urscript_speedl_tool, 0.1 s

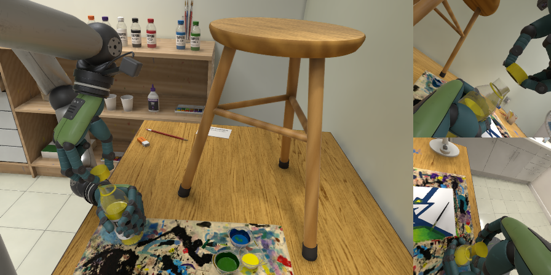R -183 317 440, 25 97 6, -62 21 -76, 22, tips 16 29 124, 25 64 125, 7 67 125, -10 43 56, -22 42 51. L -150 418 406, 18 2 -98, -94 29 -17, 4, tips 16 -31 122, 21 -55 123, 4 -45 122, -13 -52 121, -28 -67 109. Camera 526, 2 48 88, 100 -4 0

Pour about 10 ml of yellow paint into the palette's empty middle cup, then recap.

speedl(in_tool([0.002, -0.001, 0.013, 0.00, 0.00, 0.00]), a=5) # right
rq_move(237) # right
set_thumb([0.000, 0.000, 0.000]) # right
set_index([0.000, 0.000, 0.000]) # right
set_middle([0.000, 0.000, 0.000]) # right
set_ring([0.000, 0.000, 0.000]) # right
set_little([0.000, 0.000, 0.000]) # right
speedl(in_tool([0.000, 0.000, 0.000, 0.00, 0.00, 0.00]), a=5) # left
rq_move(255) # left
set_thumb([0.000, 0.000, 0.000]) # left
set_index([0.000, 0.000, 0.000]) # left
set_middle([0.000, 0.000, 0.000]) # left
set_ring([0.000, 0.000, 0.000]) # left
set_little([0.000, 0.000, 0.000]) # left
